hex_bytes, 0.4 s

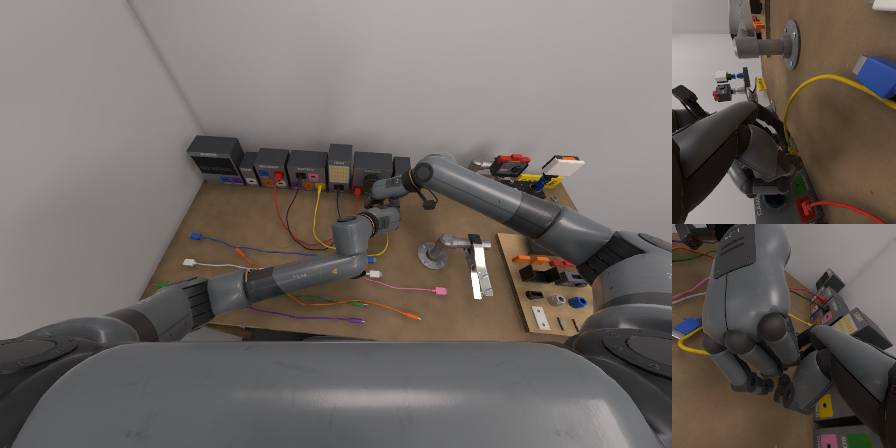R 133 580 410, -6 100 -2, -97 -6 22, 0, tips 17 33 107, 25 54 109, 6 45 65, -13 42 58. L 132 560 384, -1 61 79, -100 0 -1, 14, tips 25 -24 124, 26 -74 125, 6 -35 76, -12 -33 68. Base. Head 0 58. Camera 1441, 0 85 53, 100 0 0

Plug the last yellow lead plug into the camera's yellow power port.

800800800800800800FFF80080080080080080080080080080080080080580182580C8317F9DB6800800800800800800800800800800800800800800800800800
